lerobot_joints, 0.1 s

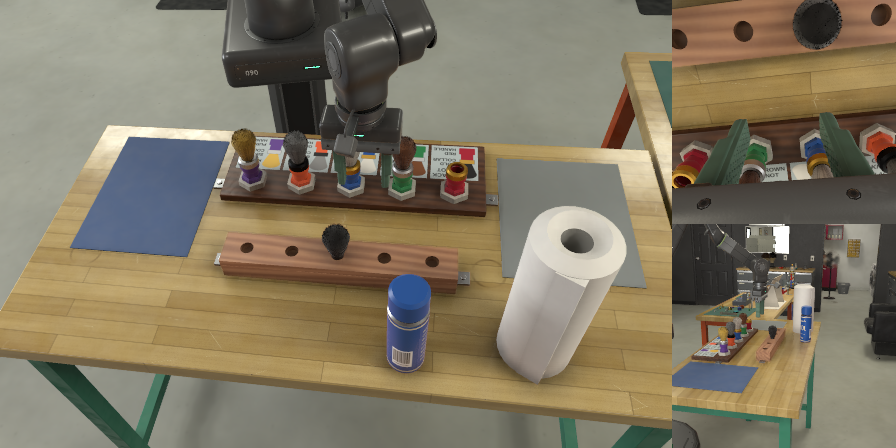R joints -20 46 79 1 55 33, 591 130 924, -1 0 -100, -22 -97 0, 56. Torso joints 482. Camera 1212 88 1566, -64 -1 -77, 6 100 -6
{"j1.pos": -20.5, "j2.pos": 46.2, "j3.pos": 78.7, "j4.pos": 0.5, "j5.pos": 55.3, "j6.pos": 33.0, "grip.pos": 51, "t1.pos": 482.2}

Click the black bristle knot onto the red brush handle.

{"j1.pos": -16.3, "j2.pos": 49.9, "j3.pos": 73.1, "j4.pos": 0.2, "j5.pos": 57.1, "j6.pos": 29.1, "grip.pos": 51, "t1.pos": 482.2}
